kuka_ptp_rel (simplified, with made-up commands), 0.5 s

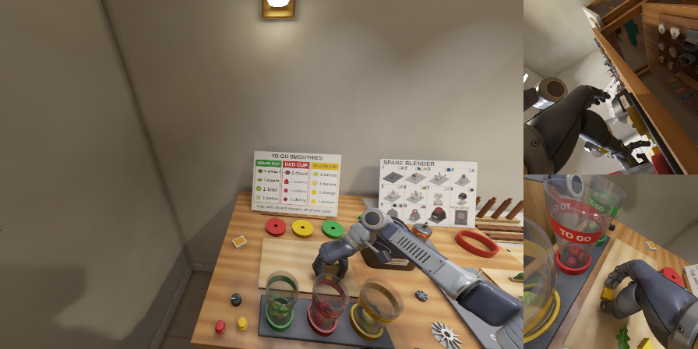R joints 47 71 -86 71 109 -83 -65, 467 -182 39, -21 -1 -98, 0 100 -1, 32, tips 15 24 124, 24 70 125, 6 70 125, -10 40 66, -22 39 60. L joints -51 22 -53 83 -61 -69 -4, 281 -256 66, 98 1 -18, -1 100 0, 96, tips 15 12 123, 21 -106 124, 4 -106 125, -13 -107 122, -27 -102 104. Torso joints 607. Base. Camera 123 6 614, 86 8 -50, 9 -100 0

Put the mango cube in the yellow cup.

R: PTP_REL {A1 -0.24, A2 -0.45, A3 -1.24, A4 -1.10, A5 0.18, A6 1.04, A7 -1.30}
R: GRIP(16.6)
R: SET_thumb({thumb_x 0.2, thumb_y 6.3, thumb_z 0.0})
R: SET_index({index_x 0.0, index_y -5.8, index_z 0.0})
R: SET_middle({middle_x 0.0, middle_y -7.3, middle_z 0.0})
L: PTP_REL {A1 0.01, A2 -0.03, A3 -0.03, A4 -0.19, A5 -0.09, A6 0.08, A7 0.21}
SET_torso({t1 1.1})
